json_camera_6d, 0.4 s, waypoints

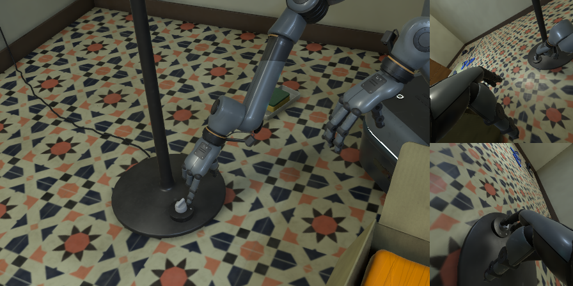R -39 115 1361, -8 68 73, -64 53 -55, 71, tips 17 -13 122, 29 105 124, 6 44 75, -13 40 67. L 286 -26 1028, 6 77 64, 94 -26 23, 96, tips 17 13 122, 29 -106 123, 6 -107 125, -18 -107 121. Camera 1026, -6 -77 -64
{"right": {"position": [-0.039, 0.115, 1.361], "rotation": [0.761, 0.515, -0.395, -0.645, 0.527, -0.554], "gripper": 0.071, "thumb": [0.017, -0.013, 0.122], "index": [0.029, 0.105, 0.124], "middle": [0.006, 0.044, 0.075], "ring": [-0.013, 0.040, 0.067]}, "left": {"position": [0.286, -0.026, 1.028], "rotation": [-0.345, -0.585, 0.734, 0.937, -0.262, 0.231], "gripper": 0.096, "thumb": [0.017, 0.013, 0.122], "index": [0.029, -0.106, 0.123], "middle": [0.006, -0.107, 0.125], "ring": [-0.018, -0.107, 0.121]}}

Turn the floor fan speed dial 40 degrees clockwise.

{"right": {"position": [-0.044, 0.111, 1.366], "rotation": [0.810, 0.482, -0.335, -0.577, 0.553, -0.601], "gripper": 0.071, "thumb": [0.017, -0.012, 0.122], "index": [0.029, 0.106, 0.123], "middle": [0.006, 0.044, 0.075], "ring": [-0.013, 0.040, 0.067]}, "left": {"position": [0.286, -0.027, 1.028], "rotation": [-0.345, -0.585, 0.734, 0.937, -0.262, 0.231], "gripper": 0.096, "thumb": [0.017, 0.013, 0.122], "index": [0.029, -0.106, 0.123], "middle": [0.006, -0.107, 0.125], "ring": [-0.018, -0.107, 0.121]}}
